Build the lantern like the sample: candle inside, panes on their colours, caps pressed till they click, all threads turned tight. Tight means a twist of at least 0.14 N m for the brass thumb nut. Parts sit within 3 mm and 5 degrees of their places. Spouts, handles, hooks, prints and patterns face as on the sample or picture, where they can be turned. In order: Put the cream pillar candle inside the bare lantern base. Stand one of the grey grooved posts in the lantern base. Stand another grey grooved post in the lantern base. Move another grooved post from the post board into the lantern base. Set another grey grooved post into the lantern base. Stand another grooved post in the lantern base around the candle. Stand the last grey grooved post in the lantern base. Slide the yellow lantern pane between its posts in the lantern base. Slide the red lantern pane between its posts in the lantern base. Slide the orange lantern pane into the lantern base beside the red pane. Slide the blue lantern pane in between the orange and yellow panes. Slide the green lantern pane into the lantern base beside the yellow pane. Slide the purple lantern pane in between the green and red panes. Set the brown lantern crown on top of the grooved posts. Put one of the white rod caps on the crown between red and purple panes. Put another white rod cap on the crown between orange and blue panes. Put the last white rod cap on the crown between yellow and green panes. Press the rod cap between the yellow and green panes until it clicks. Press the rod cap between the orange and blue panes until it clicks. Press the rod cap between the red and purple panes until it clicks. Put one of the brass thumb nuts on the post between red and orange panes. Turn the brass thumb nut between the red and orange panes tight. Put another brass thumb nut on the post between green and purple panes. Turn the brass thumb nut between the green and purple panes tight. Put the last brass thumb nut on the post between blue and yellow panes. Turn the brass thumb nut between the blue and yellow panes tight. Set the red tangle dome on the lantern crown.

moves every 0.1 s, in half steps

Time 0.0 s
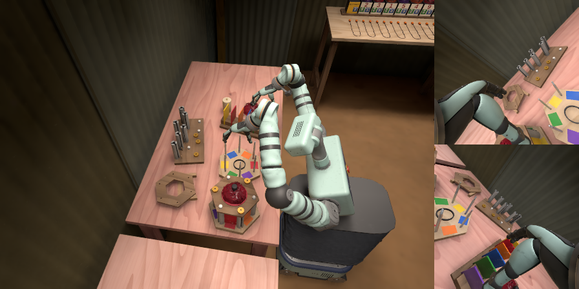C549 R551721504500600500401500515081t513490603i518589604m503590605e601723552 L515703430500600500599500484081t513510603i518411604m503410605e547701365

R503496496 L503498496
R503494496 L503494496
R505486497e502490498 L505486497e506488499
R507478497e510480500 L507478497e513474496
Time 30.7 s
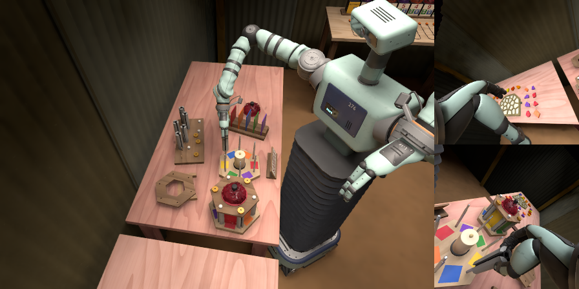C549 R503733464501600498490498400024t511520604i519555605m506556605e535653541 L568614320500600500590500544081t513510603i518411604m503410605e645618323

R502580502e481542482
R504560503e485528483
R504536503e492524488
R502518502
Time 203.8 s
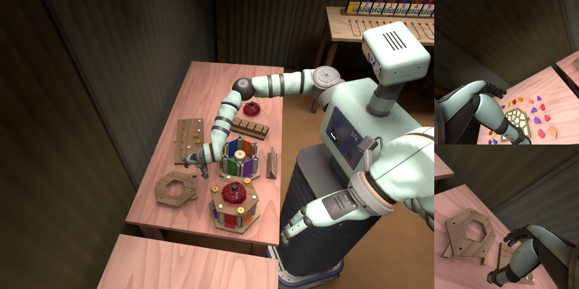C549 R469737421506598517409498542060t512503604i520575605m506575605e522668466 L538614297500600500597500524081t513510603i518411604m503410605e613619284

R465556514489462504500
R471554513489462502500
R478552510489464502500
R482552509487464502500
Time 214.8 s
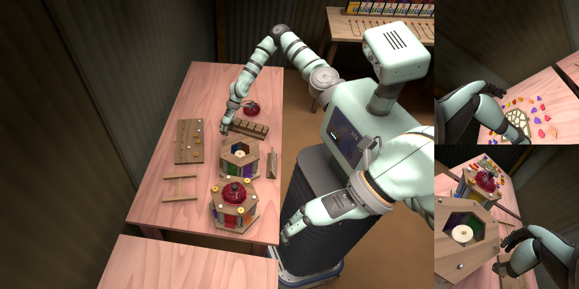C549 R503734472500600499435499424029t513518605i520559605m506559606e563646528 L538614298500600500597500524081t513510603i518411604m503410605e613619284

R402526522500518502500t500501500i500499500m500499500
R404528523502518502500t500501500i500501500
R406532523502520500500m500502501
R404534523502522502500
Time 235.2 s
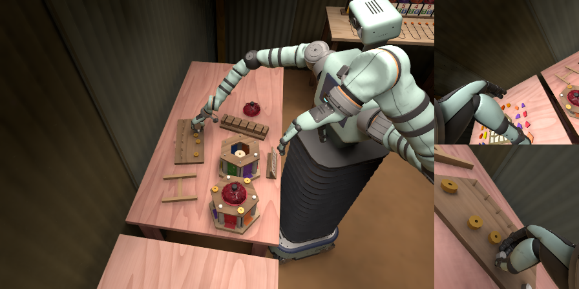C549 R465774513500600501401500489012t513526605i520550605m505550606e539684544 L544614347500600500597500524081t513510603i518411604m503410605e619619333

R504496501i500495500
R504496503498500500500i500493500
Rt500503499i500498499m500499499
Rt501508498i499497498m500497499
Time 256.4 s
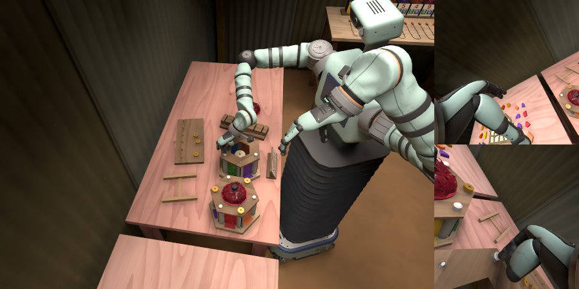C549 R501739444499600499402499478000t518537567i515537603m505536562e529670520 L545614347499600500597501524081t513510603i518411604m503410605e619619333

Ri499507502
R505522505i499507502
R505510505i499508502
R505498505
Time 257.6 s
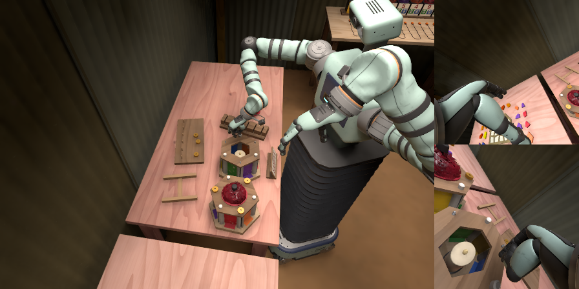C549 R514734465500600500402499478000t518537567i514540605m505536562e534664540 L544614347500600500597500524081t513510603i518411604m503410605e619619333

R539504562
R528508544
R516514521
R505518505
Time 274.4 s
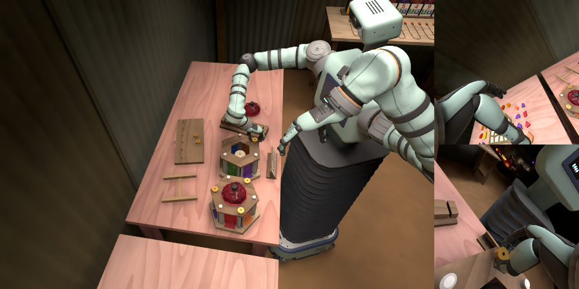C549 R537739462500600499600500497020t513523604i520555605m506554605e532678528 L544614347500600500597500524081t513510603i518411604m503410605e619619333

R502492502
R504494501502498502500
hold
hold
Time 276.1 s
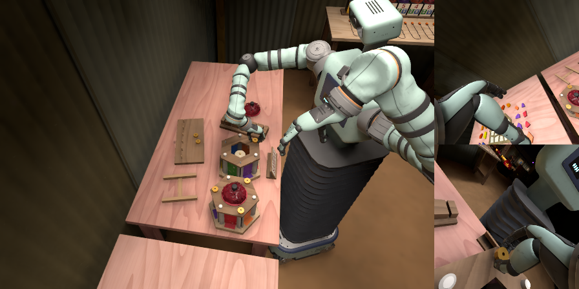C549 R537740462500600499600500497020t513523604i520555605m506555605e532678528 L544614347500600500597500524081t513510603i518411604m503410605e619619333

hold
hold
R504500503t501509498i499495499m500495498
R504504503t501508498i499496499m500496498
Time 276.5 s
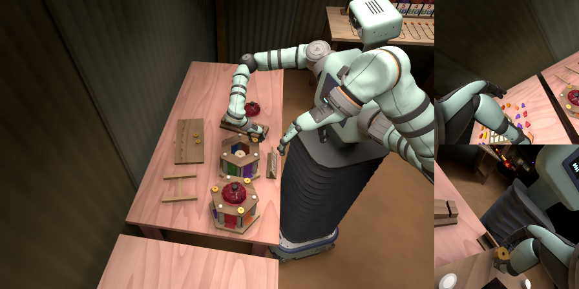C549 R538740462500600499600500497020t513523604i520555605m505554605e532679528 L544614347500600500597500524081t513510603i518411604m503410605e619619333

R502504502
R502504502500502500500
R502502502500522500500
R502500502498546500500e509500536
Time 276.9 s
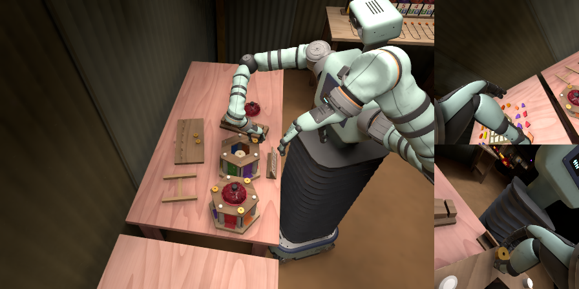C549 R538741462500600500600500491020t513522604i520555605m505554604e533680529 L544614346500600500597500524081t513510603i518411604m503410605e619619333

R502500502498574500500t501510498
R502500502500596500500t501511497i500495499
R502500502500604500500t501512497m500495499
R502500502498606500500
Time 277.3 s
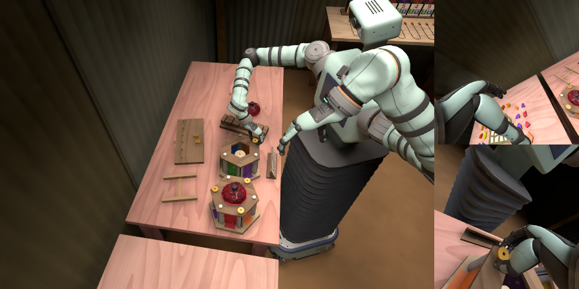C549 R538741462499600500573500432019t513523604i521555605m505555605e538679543 L544614347500600500597500524081t513510603i518411604m503410605e619619333

R500500502498608500500
R500502502498608500500
R502502502498606498500
R504500501498604498500
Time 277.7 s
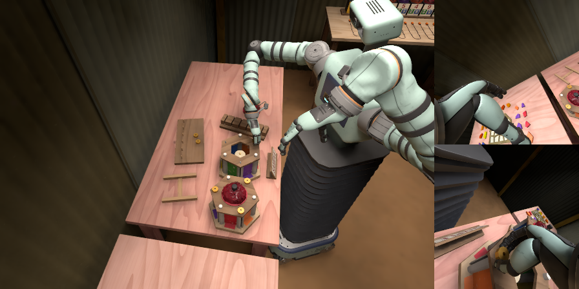C549 R538741462500600500502500400019t513523604i521555605m505555605e544677555 L545614347500600500597500524081t513510603i518411604m503410605e619619333

R502502500498606500500
R502500500498608500500
R502500500498608502500
R500500500500608502500
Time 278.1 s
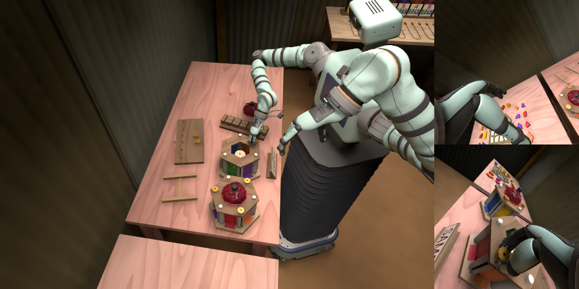C549 R538741462501600500438500422019t512523604i521554605m505555605e549692554 L544614347500600500597500524081t513510603i518411604m503410605e619619333

R500500500500608500500
R500500500500606500500t502508498i499497499m500496498e529606412
R500498500500590502500t500503500i500499500m500498500
R500498500502568502500t500499500i500501500m500501500
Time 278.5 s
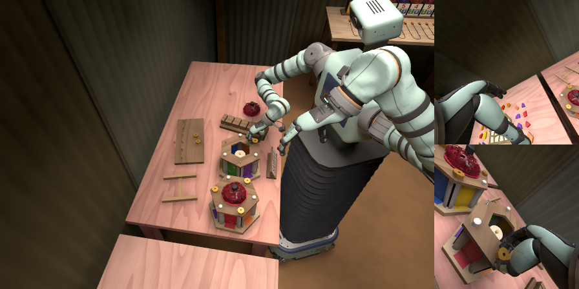C549 R538741462501600498400501495020t512522604i521554605m505555605e555713537 L544614347500600500597500524081t513510603i518411604m503410605e619619333

R502500500502538502500i500502500m500502500
Rt501499500i500503500m500503500
R502498502t501498500i500503500m500503500
Rt500495500i500507500m500506500
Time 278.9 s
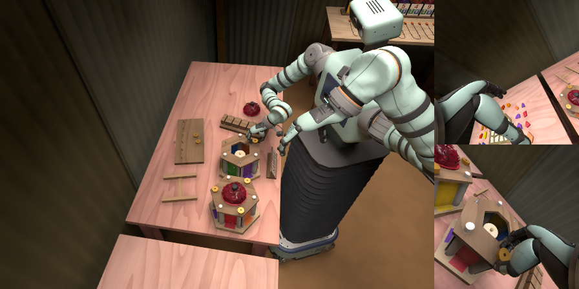C549 R538741462500600499401500512024t512521604i521556605m505557605e560721531 L544614347500600500597500524081t513510603i518411604m503410605e619619333

Rt500495500
Ri499505500
hold
R502494502500492500500
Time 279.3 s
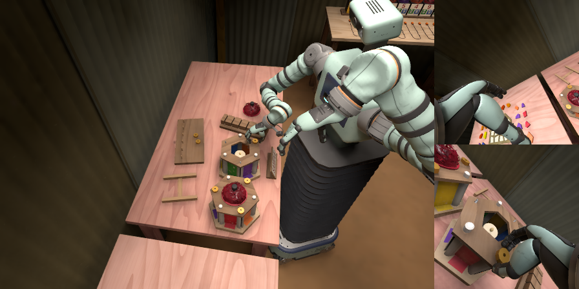C549 R537741462500600499401500512034t512516604i520563605m505562605e560721531 L544614347500600500597500524081t513510603i518411604m503410605e619619333

R504492503502476500500
R504492503502448500500
R501496504500422498500
R499496504498406498500
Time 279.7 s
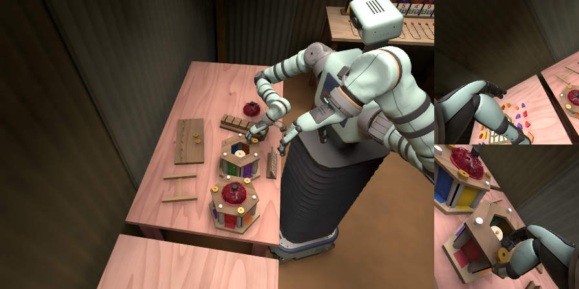C549 R538741462500600501403500476035t512515605i520563605m505563605e552707542 L544614346500600500597500524081t513510603i518411604m503410605e619619333

R500496502498398500500
R502496502498396500500
R502496502498396498500
R502496500498396498500
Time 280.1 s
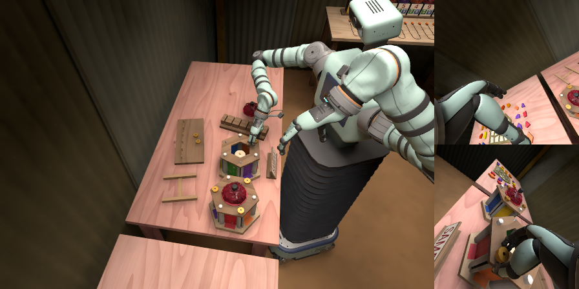C549 R538741462500600501448501415035t512515605i520563605m505563605e549689556 L544614347500600500597500524081t513510603i518411604m503410605e619619333

R500496500498396500500
R498494500498398500500
R498494500498400498500
R500494500498398498500
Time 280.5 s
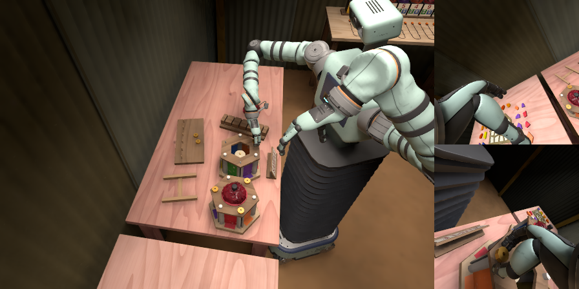C549 R538741463499600501512501401035t512515605i520563605m505563605e542675553 L544614347500600500597500524081t513510603i518411604m503410605e619619333

R502496498498396498500
R504496499498396498500
R504494499500396498500
R502496498500396500500
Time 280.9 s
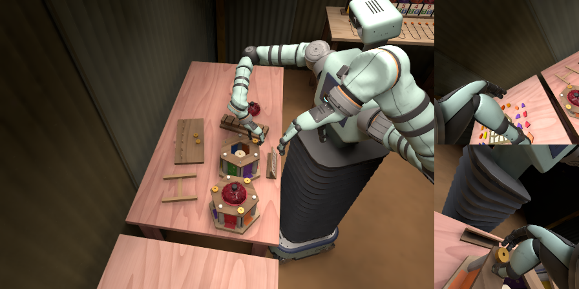C549 R538741462500600500584500446035t512515605i520563605m505563605e536677540 L544614347500600500597500524081t513510603i518411604m503410605e619619333

R502496500500396500500t500503500i500498500m500499500
R502496500502396500500t500506500i500496500m500496500
R502496500502398500500i500496500
R504496501502414500500t500505500i500496500m500496500
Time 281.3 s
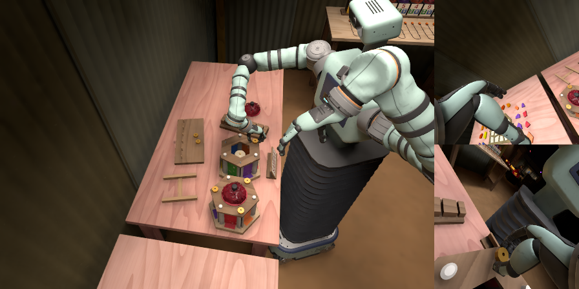C549 R537741462500600499598500520027t512520605i520560605m505560605e531677522 L544614347500600500597500524081t513510603i518411604m503410605e619619333

R504498501502440500500t500504500i500496500m500496500
R502498502500486500500t500504500i500496500m500496500
R501498504500532500500t500499500i500496500m500496500
R501498504500572500500t500499500i500501500m500496500
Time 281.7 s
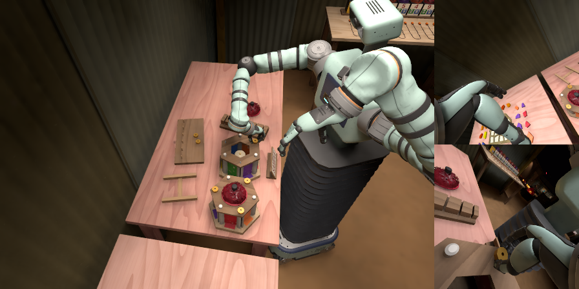C549 R538740462500600500594500533021t512522605i520556605m505556605e530676519 L544614346500600500597500524081t513510603i518411604m503410605e619619333

R501498504500596500500t501502499i499500500m501500500
R501498504500606500500t501508498i500498499m500499499
R502498502500610500500t502512497i499495499m500497498
R502498502500612500500t502512497i500495499m500495498e530496587
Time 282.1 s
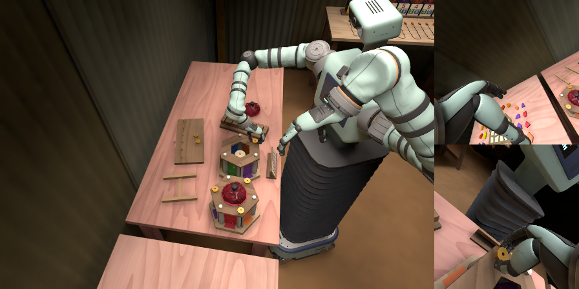C549 R538741462500600500591500458020t512523604i520556605m505555605e535679536 L544614347500600500597500524081t513510603i518411604m503410605e619619333

R502496502500612500500
R504496503498610500500i499495499
R504498503498610502500
R504498503500608500500t503510498e528494546
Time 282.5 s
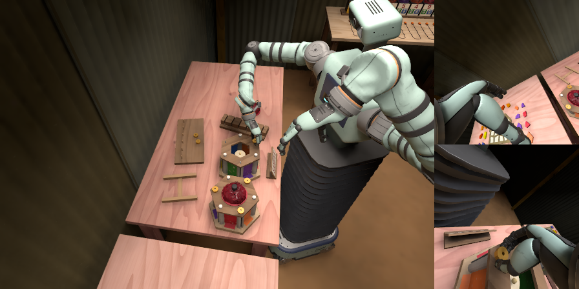C549 R537741462499600501530501405019t512524604i520556605m506555605e541675552 L544614347500600500597500524081t513510603i518411604m503410605e619619333

R506498501498604500500e536538537
R504498501498606500500
R504498501498610502500
R504498499500612502500
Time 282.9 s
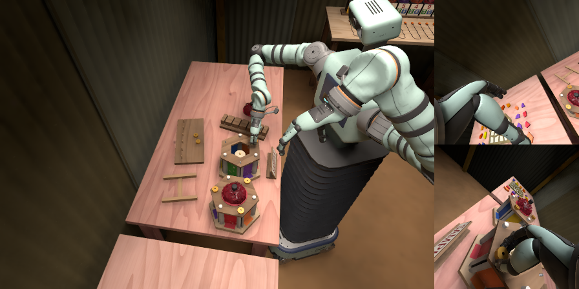C549 R538741463501600501453501412019t512524604i520556605m506555605e548686556 L544614347500600500597500524081t513510603i518411604m503410605e619619333

R502496498500612502500
R500496498500612502500e511598429
R500498498500610502500t502508498
R502496498501596504500t501504499i500498499m500499499
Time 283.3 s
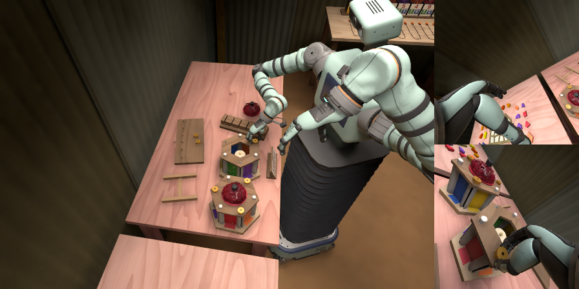C549 R538741463502600500403502476019t513523605i520556605m506555605e551706542 L544614347500600500597500524081t513510603i518411604m503410605e619619333

R502496500501576504500t500501500i500501500m500501500
R500498500502546502500t500499500i500502500m500502500
Rt500499500i500502500m500502500
R500496500t501499500i500503500m500503500
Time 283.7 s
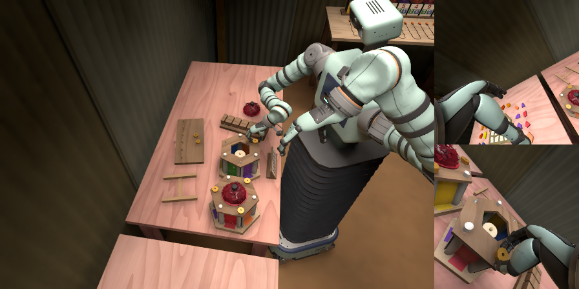C549 R538741462501600500401501513024t512521605i520558605m506557605e558719531 L544614346500600500597500524081t513510603i518411604m503410605e619619333

R502496500500500502500t501496499i500505500m500505500
Rt501494499m500505500
R502498502i500503500
R502498502500496500500t500497500
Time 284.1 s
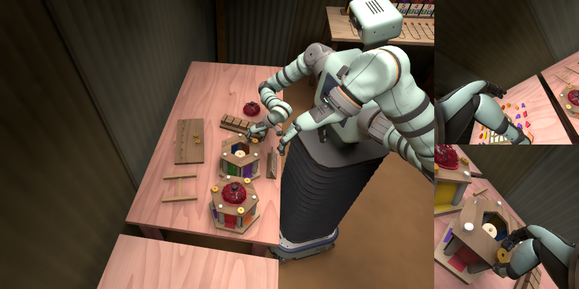C549 R538740462500600500401500513032t512517604i520562605m506561605e558719530 L544614347500600500597500524081t513510603i518411604m503410605e619619333

R502498502500486500500m500501500
R502498502500466500500
R502498502500438500500
R501498504498414500500
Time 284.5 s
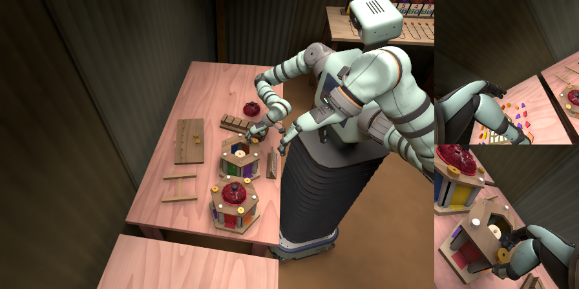C549 R538741462500600501401500486035t512515604i520563605m506563605e552709539 L544614346500600500597500524081t513510603i518411604m503410605e619619333

R499496504498402498500
R502494502498396498500
R502496502498396500500e491410559
R502496502498396500500
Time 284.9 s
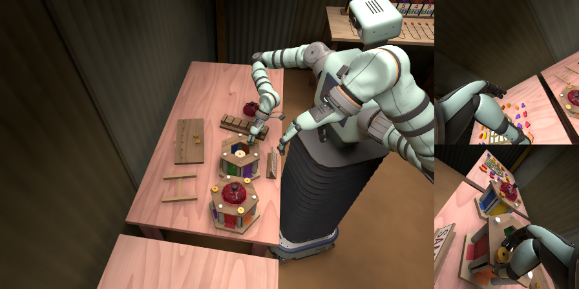C549 R538741462500600501438501422035t512515604i520563605m506563605e549690554 L544614347500600500597500524081t513510603i518411604m503410605e619619333

R502496500498396498500
R500494500498396498500
R498496502498398498500
R496496499498398500500
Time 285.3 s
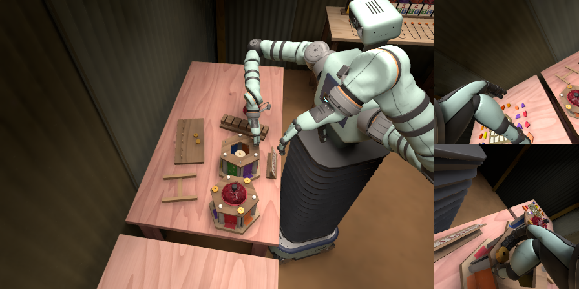C549 R538741463500600501511501401035t512515604i520563605m506563605e543674554 L544614347500600500597500524081t513510603i518411604m503410605e619619333

R500494498498398500500
R504494499498398498500
R504496501500396498500
R502496500500396498500
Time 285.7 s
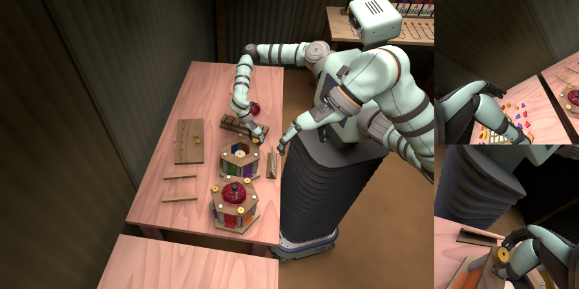C549 R538741463499600500577500436035t512515604i520563605m506563605e536676542 L544614347500600500597500524081t513510603i518411604m503410605e619619333

R502496498500396500500
R502496498500396500500t500504500i500496500m500496500
R502498500502396500500t500505500
R502498502502404502500i500495500
